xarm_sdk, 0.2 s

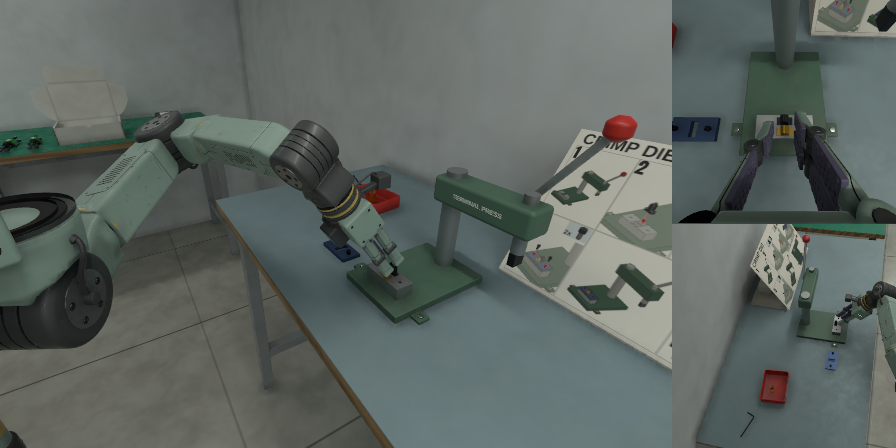R 649 -195 82, 54 -18 -82, -32 -95 0, 26. Base. Camera 211 -467 416, 67 58 -47, 65 -76 -1
arm.set_servo_cartesian([648.6, -194.9, 81.7, -180.0, -34.8, -18.4])
arm.set_gripper_position(182)
base.move(0.0, 0.0, 0.0)

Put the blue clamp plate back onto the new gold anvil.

arm.set_servo_cartesian([657.0, -177.4, 96.7, -179.8, -30.3, -18.5])
arm.set_gripper_position(464)
